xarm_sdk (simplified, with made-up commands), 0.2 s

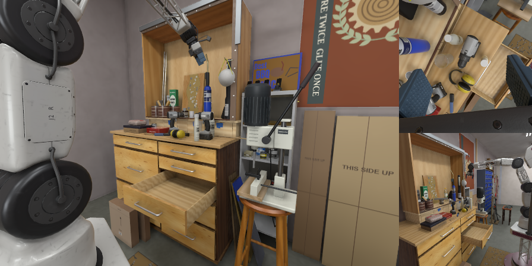R 816 298 1412, 43 -22 -88, -60 -79 -9, 94. Camera 49 -491 1103, 68 72 -14, 73 -69 0
arm.set_servo_cartesian([816.2, 298.2, 1411.8, -174.0, -28.1, -39.9])
arm.set_gripper_position(850)

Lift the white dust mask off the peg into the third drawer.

arm.set_servo_cartesian([837.1, 297.2, 1403.1, -176.9, -35.4, -32.4])
